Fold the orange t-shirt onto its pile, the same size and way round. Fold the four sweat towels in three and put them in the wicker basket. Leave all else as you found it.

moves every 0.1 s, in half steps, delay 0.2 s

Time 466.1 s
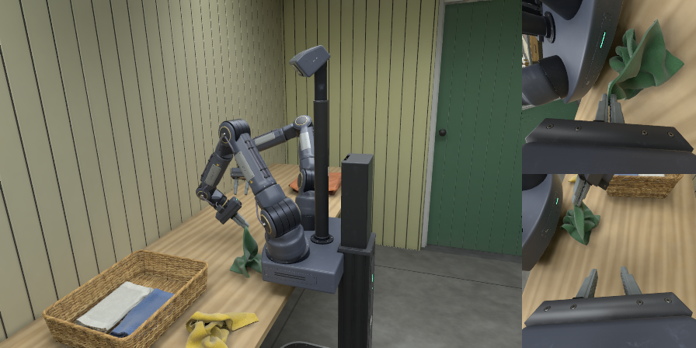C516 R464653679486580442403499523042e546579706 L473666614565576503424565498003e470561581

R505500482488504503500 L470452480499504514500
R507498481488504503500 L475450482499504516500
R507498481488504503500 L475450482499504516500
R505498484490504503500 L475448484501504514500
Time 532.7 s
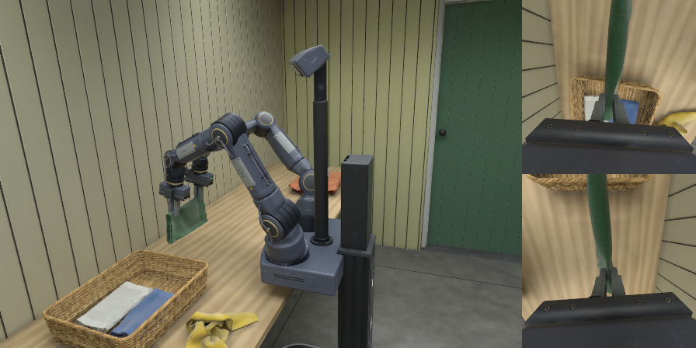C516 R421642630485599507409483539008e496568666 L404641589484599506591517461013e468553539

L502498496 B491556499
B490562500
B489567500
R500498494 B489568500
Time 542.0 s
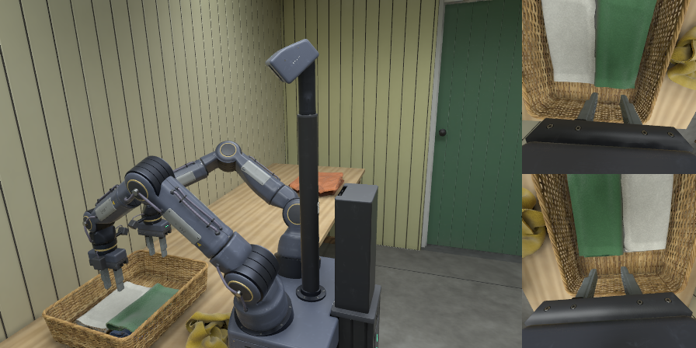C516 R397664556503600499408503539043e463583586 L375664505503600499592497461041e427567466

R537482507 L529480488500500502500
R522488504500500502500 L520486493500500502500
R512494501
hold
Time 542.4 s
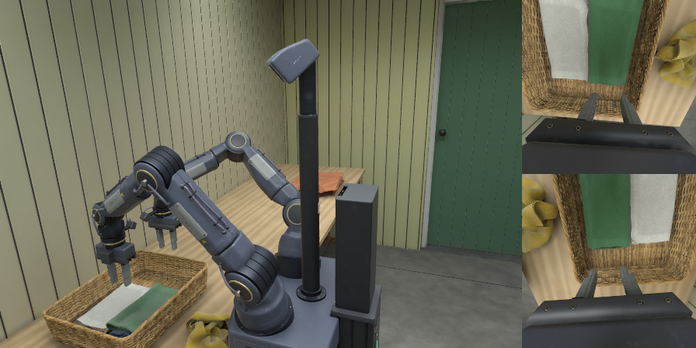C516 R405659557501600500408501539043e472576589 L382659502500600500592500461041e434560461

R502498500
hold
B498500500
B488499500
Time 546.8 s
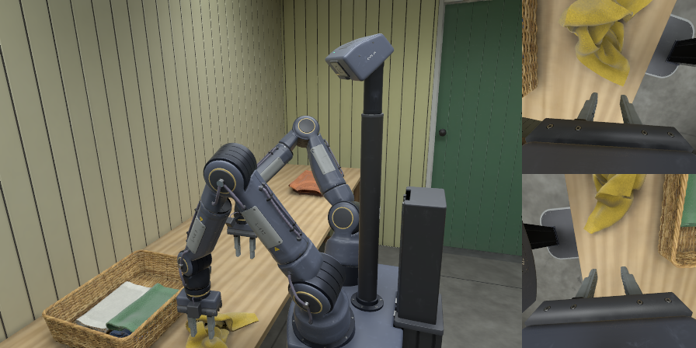C516 R474664545497600494408500539043e533563582 L447682468500600500597500477041e478557440

L514512501502518502500
L516518499500518502500
L514522501500518502500
L514524501500518502500
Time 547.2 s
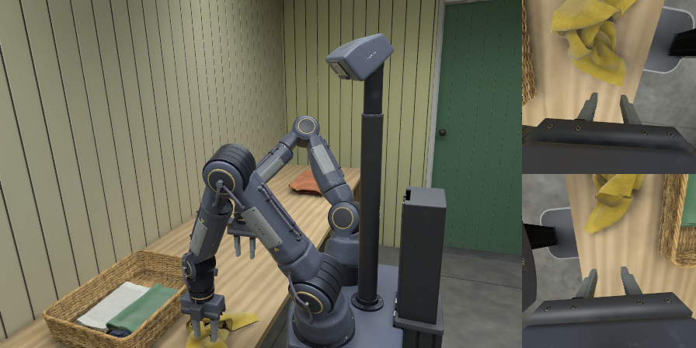C516 R474664545497600494408500539043e533563582 L449684468499600501594501466041e477557440

L516526499502518502500
L516528499502518502500
L516532499500518500500
L514532501500518502500
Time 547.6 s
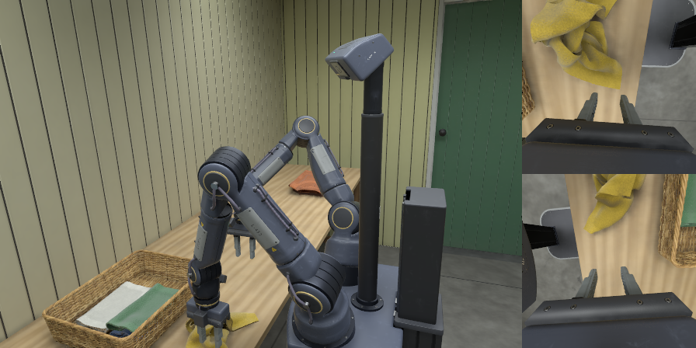C516 R474664545497600494408500539043e533563582 L452690468498600502589503454041e474559442

L514534501500518502500
L514538499502518502500
L512540499502516502500
L510538499502512502500
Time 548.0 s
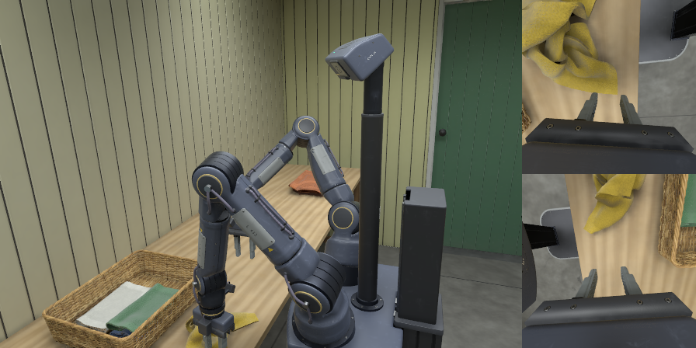C516 R474664545497600494408500539043e533563582 L455697468497600502582503443041e470563448

L510530501500510502500
L508522499500506502500
L504512500
hold
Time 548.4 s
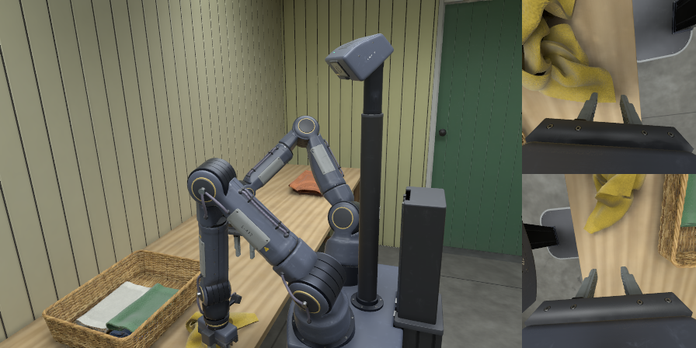C516 R474664545497600494408500539043e533563582 L457704468496600503576505436041e465568456

L502498500500500500500
L502498500
hold
L500502500
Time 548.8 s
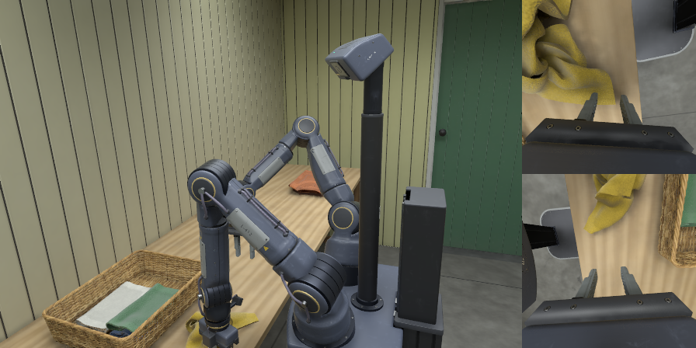C516 R474664545497600494408500539043e533563582 L457705468496600503576505435041e465569459

L500502500
L502502500
L502502500
L502504500
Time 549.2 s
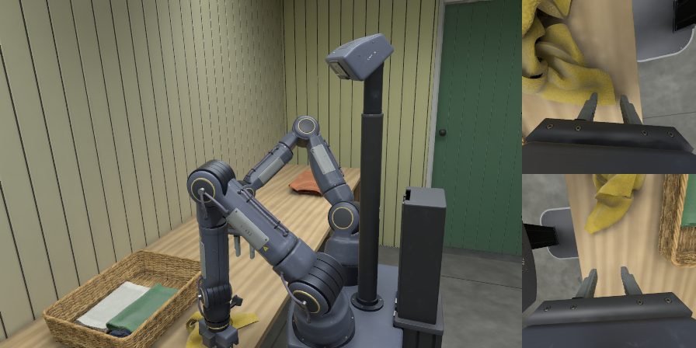C516 R474664545497600494408500539043e533563582 L457706468496600503576505435041e464569459

hold
L502504498
L502504498
L502504500
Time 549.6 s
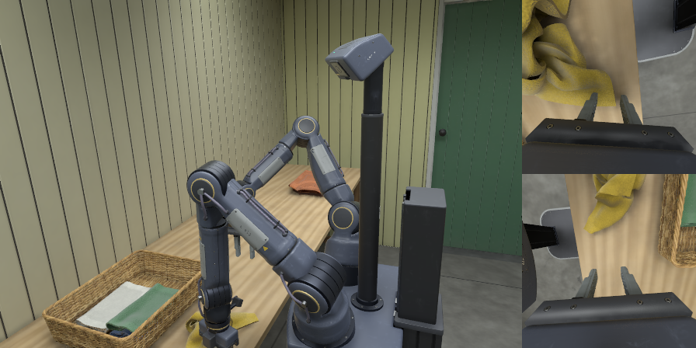C516 R474664545497600494408500539043e533563582 L457707468496600503576505435041e464570460

L500502500
L500504500
L502504500500500500495
L500502500
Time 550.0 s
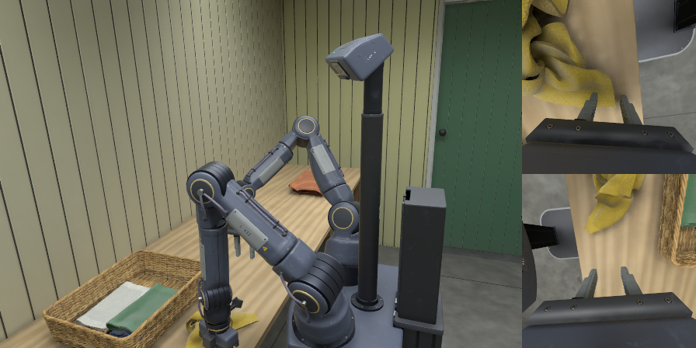C516 R474664545497600494408500539043e533563582 L457707468496600503576505435041e464571461

L498502502500500500489
L496502504
L494502504500500500483
L496502502
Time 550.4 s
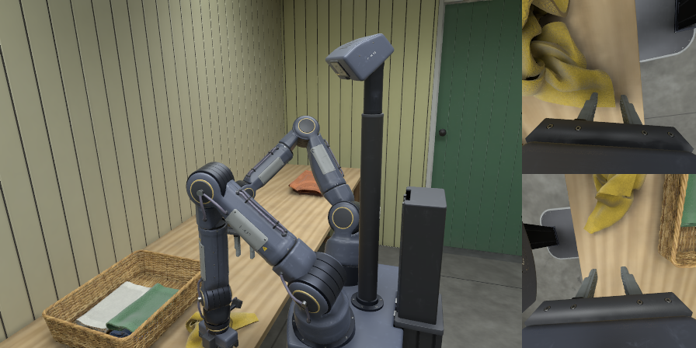C516 R474664545497600494408500539043e533563582 L456708469496600504576505435038e463571462

L496502502500500500492
L496502504
L496502504500500500491
L493502509500500500492
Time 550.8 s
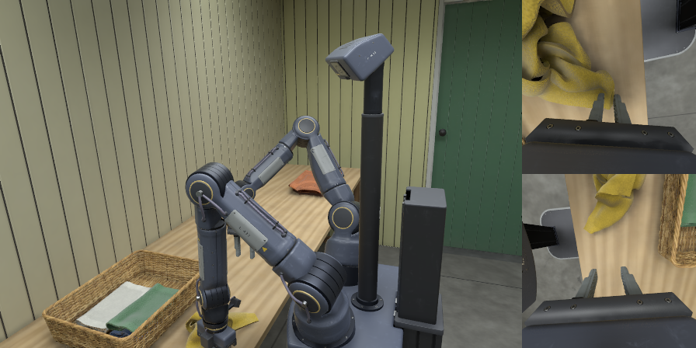C516 R474664545497600494408500539043e533564582 L455708470496600504576506435017e463571461

L493502509
L492502507
L496502502500500500495
hold
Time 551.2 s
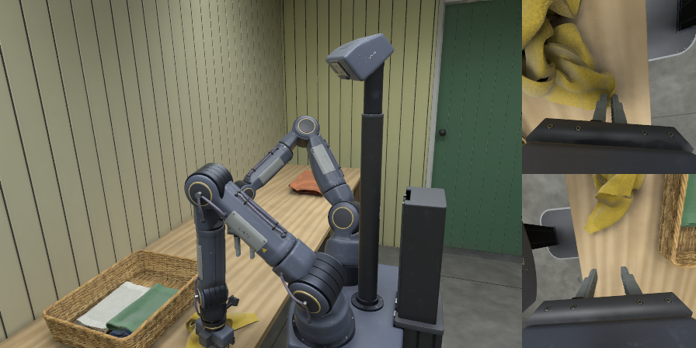C516 R474664545497600494408500539043e533564582 L453708471496600503576505435008e463572460

hold
hold
hold
hold
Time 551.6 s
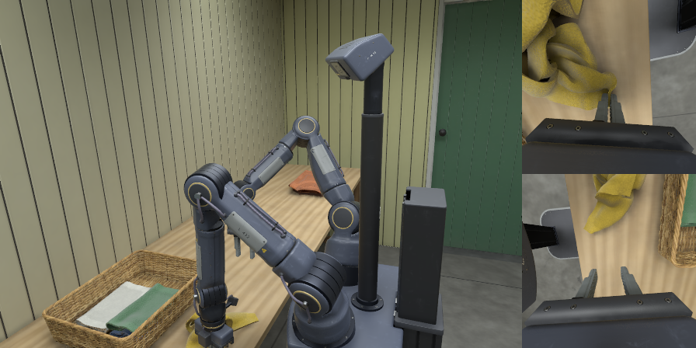C516 R474664545497600494408500539043e533564582 L453708471496600503576505436004e462572459

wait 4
R502498500498500502500 L502496502
R502498502496500502500 L500488502
R502498504492500503500 L500478506
R502496504490500505500 L500468506
R502496506488500507500 L501458510
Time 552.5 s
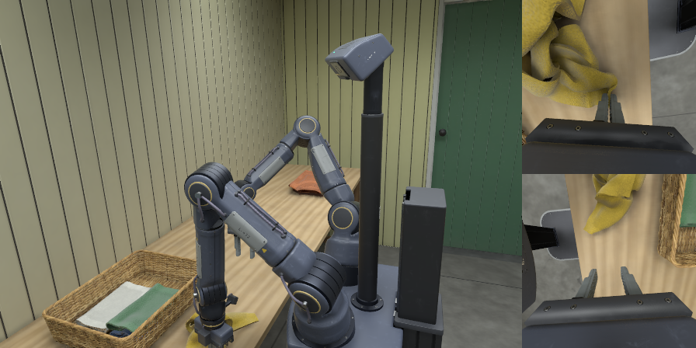C516 R474664545496600492408500539043e534563582 L453706472496600503576505435003e463571459

R502496506486500505500 L501452510
R500496506484500507500 L499446512
R500496506482500507500 L499444514502498500500
R502498504482500507500 L499444516504496498500
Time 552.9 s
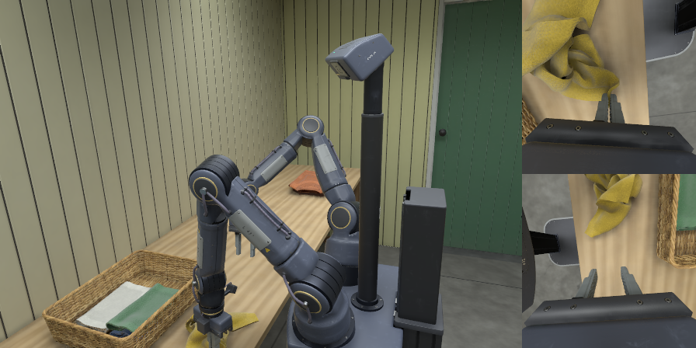C516 R474664546493598483408500539043e538564585 L453697474496600503576505435003e467565452

R502498504482500507500 L497442516504494498500
R500498502482500507500 L495442518506494500500
R500496502482500507500 L497444520506494500500
R500496500482500507500 L497444520506494500500
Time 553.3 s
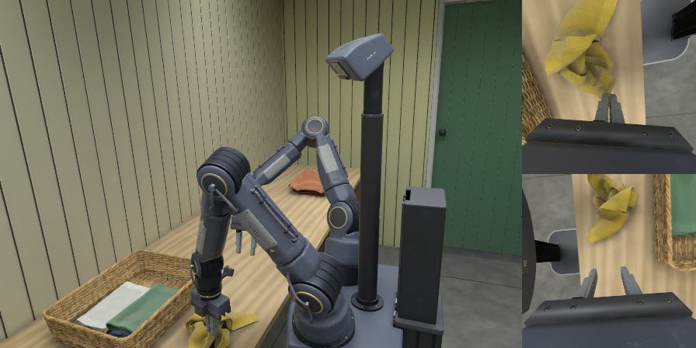C516 R474663547487595471408500539043e543566589 L452685477496600505578506438003e474559442

R502498500484500507500 L497446518506494498500
R502498500484500507500 L495444518506494500500
R500496500482500507500 L497442518506494500500
R502496500482500507500 L499442516506494500500
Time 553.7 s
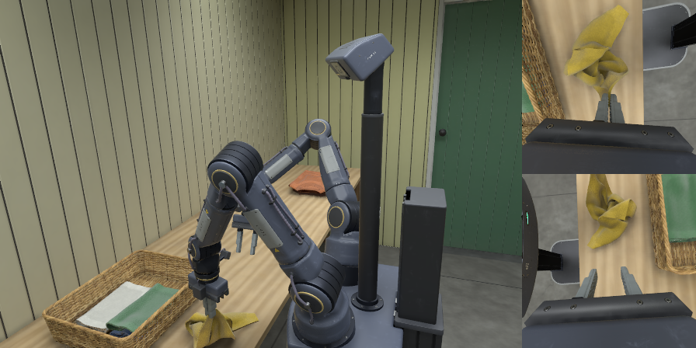C516 R474663548483590459408500539043e547569594 L451674482497599510581508442003e481555436

R500496500482500507500e518532533 L499442514506494498500
R500498498482500507500 L501444512506494498500
R500498498482500507500 L501442510506494500500
R500496496482500507500 L503442510506494502500
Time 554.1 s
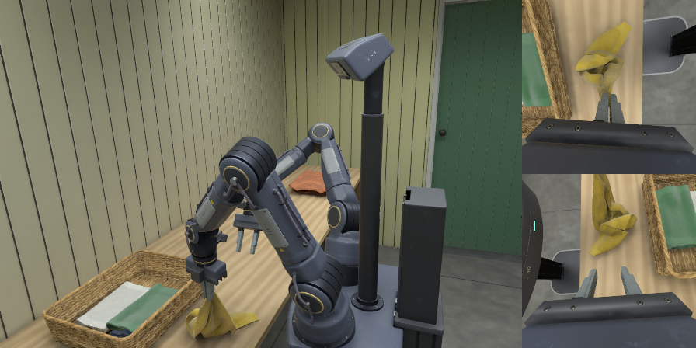C516 R474662548478583449408500539043e551574599 L450662485497599514583510446003e487552431

R498494496482500507500 L503440508506492502500
R498496496482500507500 L502442506506492500500
R498496496482500507500 L502442506506492500500
R498496496482500507500 L501440508506492500500
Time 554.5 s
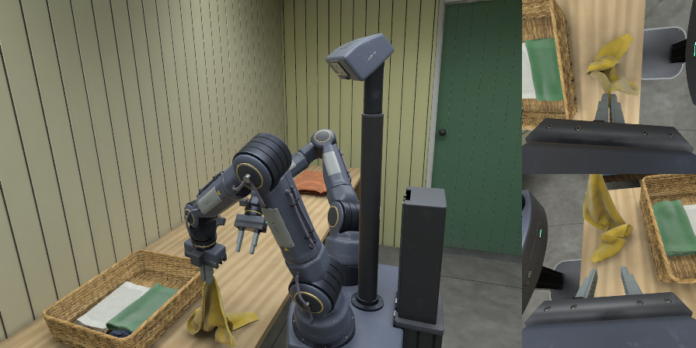C516 R473662548474575439408500539043e554580605 L450650487496598517586512450003e494550427

R498496496484500507500 L502442506506494500500
R498498494484500507500 L502442504506494502500
R498498494484500507500 L502444504506494502500
R498496496486500507500 L500450504504494500500
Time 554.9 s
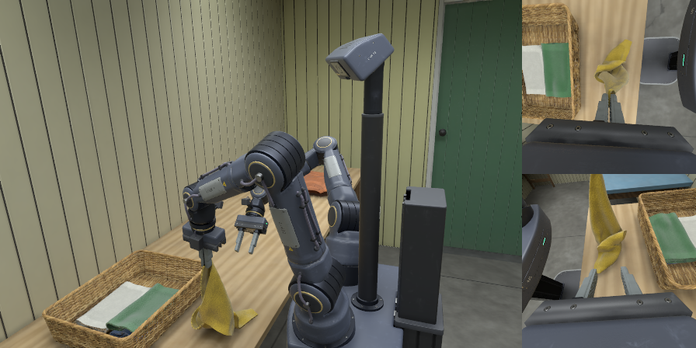C516 R472661547471565430408500539043e557588610 L451638489495598522588514455003e501549423

R498496496486500505500 L500456502504494500500
R500498496488500505500 L502464500504494500500
R500498496492500505500 L502470500
R500498496494500502500 L502478500502498500500
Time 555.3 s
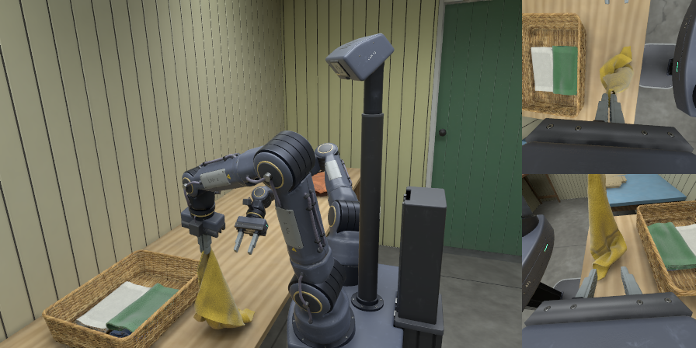C516 R472661546468556424408500539043e559596614 L450628490494597524590516460003e505549420

L500484500
R500498498498500500500 L500492498502498500500
R502498498 L502496498
hold
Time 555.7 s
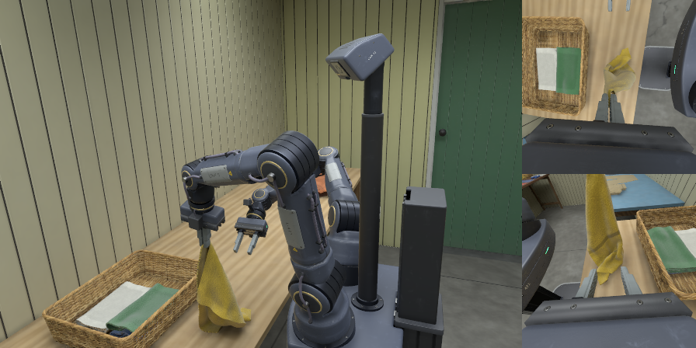C516 R471661546467553422408500539043e559600615 L450624490493596525591516461003e507549419

hold
hold
hold
hold
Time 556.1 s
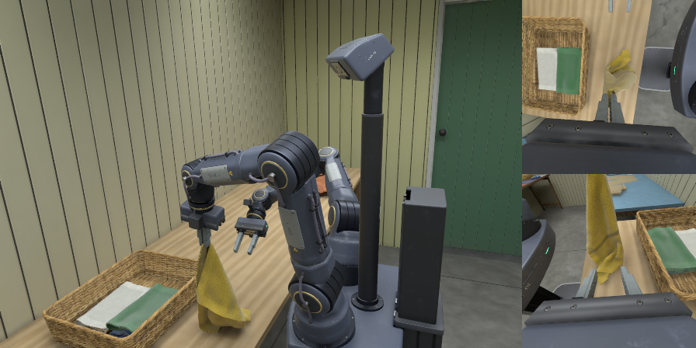C516 R471661546467553422408500539043e559600615 L450624490493596526591516462003e507549419

L502500496
hold
hold
hold
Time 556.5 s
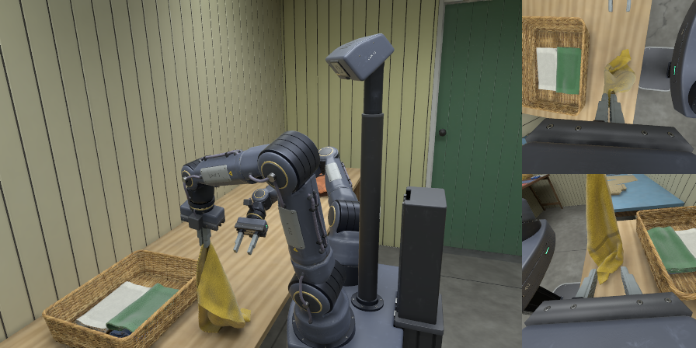C516 R471661546467553422408500539043e559600615 L450624490493596526591516462003e507549419

hold
hold
hold
hold
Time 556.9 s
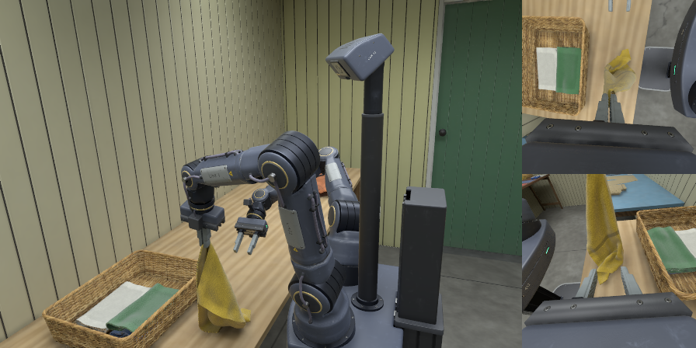C516 R471661546467553422408500539043e559600615 L450624490493596526591516462003e507549419

hold
R502496500 L504494500
R504494500 L504488500500500498500
R508492501500502502500 L504480500
R510490501 L504476502498500496500
R512488503500504500500 L504468504498500494500
R514486503 L504464506495500492500
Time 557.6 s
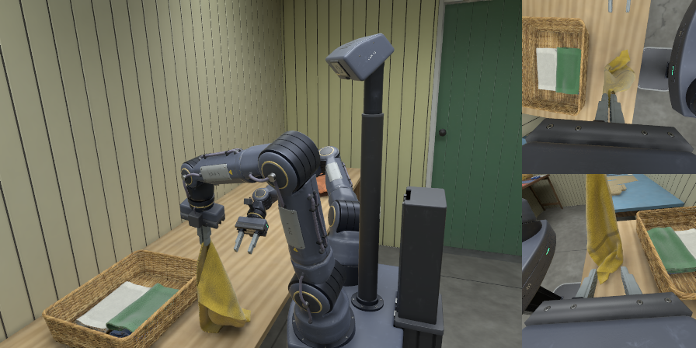C516 R472660546467553422408500539043e560599615 L451622490494596526591516462003e507549419

R516484505500504500500 L504460506495500492500
R516482505500504500500 L507458508497500490500
R516480505500506500500 L507456510497500490500
R516482505 L507456510495500490500
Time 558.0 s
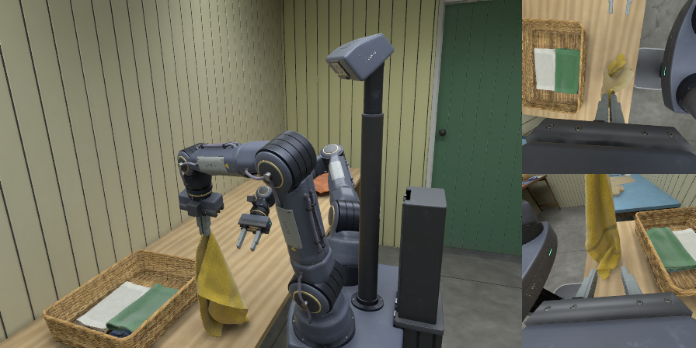C516 R475657547465553423409500541043e565597614 L451615491499597523592510461003e505549420

R516480505500506500500 L505458510495498490500
R516480505500506500500 L505456512497498490500
R516480505500506500500 L507458512497496490500
R516482505500506500500 L507458514495494488500
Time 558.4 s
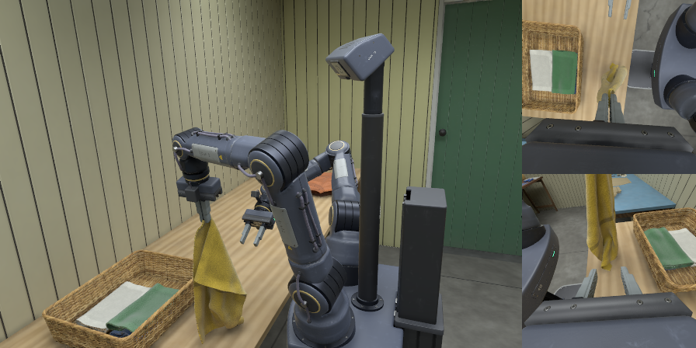C516 R478654549462553424411500545043e570593612 L452606493506598520592502461003e502549423

R516482503500508500500 L505460514495494486500
R516482503500508500500 L505462516497494486500
R516482503500506500500 L505464516497494486500
R516482503500506500500 L505466516497492488500
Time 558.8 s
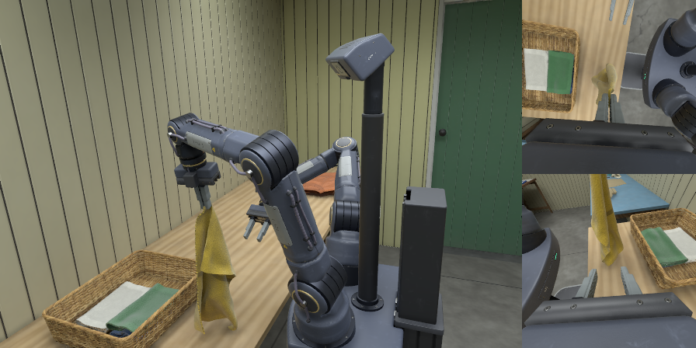C516 R481650550458553426413500549043e576589609 L453597497513598517593494465003e497549428

R514484505500506500500 L503468516497494488500
R512486503500506500500 L505472516497494490500
R510488501 L503476514497496492500
R510488501500504500500 L503478512497496492500
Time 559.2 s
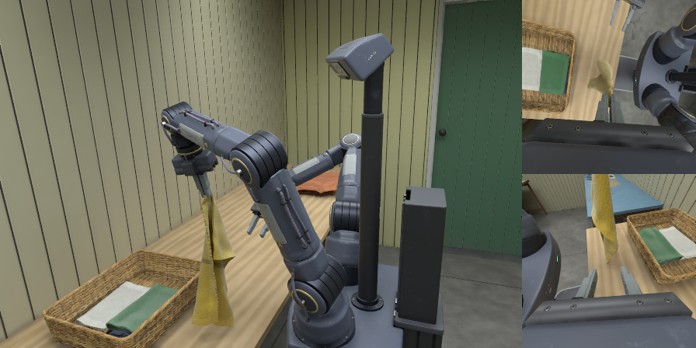C516 R484647551454553429416500554043e582586606 L454590500521596516594485469003e492550433

R508490499 L503482510498496494500
R506492500500502500500 L505486508500498494500
R506492500500502500500 L502490504500498496500
L502492502
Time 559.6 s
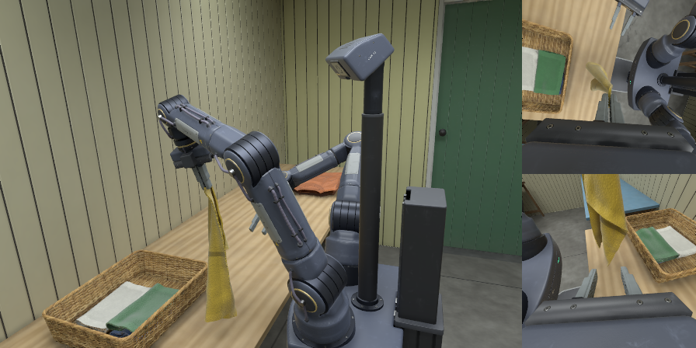C516 R485644552452553430417500556043e585584604 L454586503526596515594479473003e489551438

L502494500
L502496500500500498500
R502498498
hold
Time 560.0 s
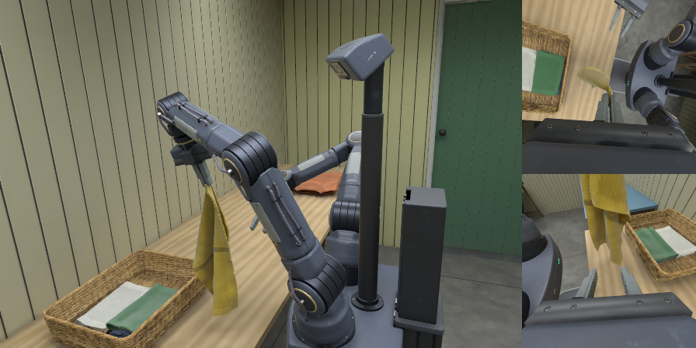C516 R486644552452553430418500557043e586583603 L454584504527595515594477473003e488551439

L502500496
hold
hold
hold
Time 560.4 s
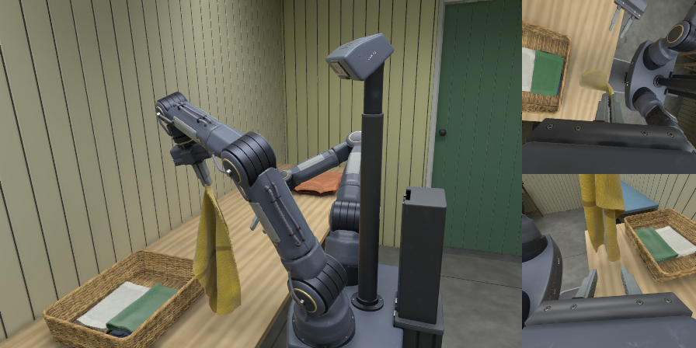C516 R486643552452553430418500557043e586583603 L454584505528595514593476473003e487552440

hold
hold
hold
hold
